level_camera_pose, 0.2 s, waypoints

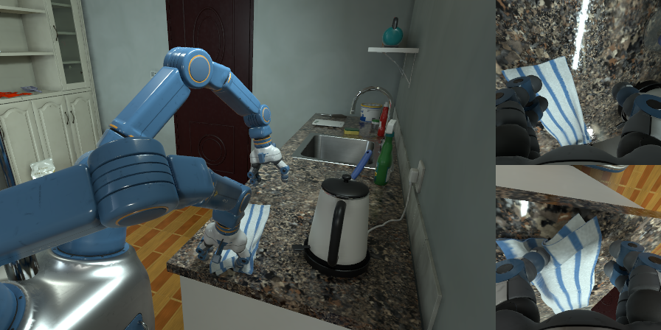R -57 519 675, -11 95 28, -95 -18 24, 67, tips 0 -45 116, 15 45 118, -15 44 118. L 83 428 985, 22 97 -10, 90 -24 -36, 80, tips 0 52 116, 15 -51 117, -15 -51 118. Camera 551, 1 36 93, 100 -2 0
R486630419489595528405482524067t500500500i500500500m500500500 L521607496522597490590476464080t500500500i500500500m500500500

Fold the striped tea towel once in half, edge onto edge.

R485628420488595528405481524067 Lm500501500
